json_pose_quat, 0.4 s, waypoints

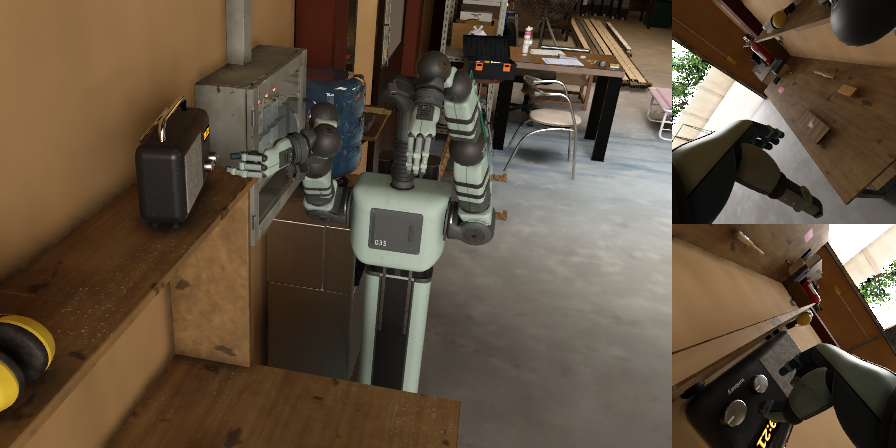R 621 -282 582, 18 -98 0, 98 18 -10, 26, tips 13 12 105, 12 66 106, 5 37 62, -8 34 55. L 465 60 572, 0 0 -100, -100 0 0, 81, tips 13 10 103, 18 -89 104, 3 -89 105, -11 -90 102. Camera 1818 171 1078, -88 -18 -44, -22 97 4
{"right": {"position": [0.621, -0.282, 0.582], "rotation": [0.518, 0.425, 0.566, -0.480], "gripper": 0.026, "thumb": [0.013, 0.012, 0.105], "index": [0.012, 0.066, 0.106], "middle": [0.005, 0.037, 0.062], "ring": [-0.008, 0.034, 0.055]}, "left": {"position": [0.465, 0.060, 0.572], "rotation": [0.000, -0.707, 0.707, 0.001], "gripper": 0.081, "thumb": [0.013, 0.010, 0.103], "index": [0.018, -0.089, 0.104], "middle": [0.003, -0.089, 0.105], "ring": [-0.011, -0.090, 0.102]}}

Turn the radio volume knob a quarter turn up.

{"right": {"position": [0.601, -0.244, 0.592], "rotation": [0.517, 0.426, 0.566, -0.481], "gripper": 0.025, "thumb": [0.013, 0.013, 0.105], "middle": [0.005, 0.037, 0.063], "ring": [-0.008, 0.033, 0.055]}, "left": {"position": [0.465, 0.061, 0.572], "rotation": [0.000, -0.707, 0.707, 0.000]}}
